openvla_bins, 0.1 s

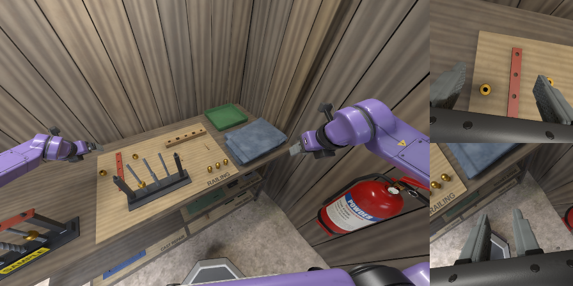R 285 27 485, -4 32 95, 100 -6 6, 32. L -587 45 665, -22 15 97, 90 -36 25, 94. Base. Head -5 46. Camera 683, 0 -70 -72

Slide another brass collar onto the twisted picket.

128 128 128 128 128 128 86 128 132 127 120 129 126 255 128 128 128 128 128
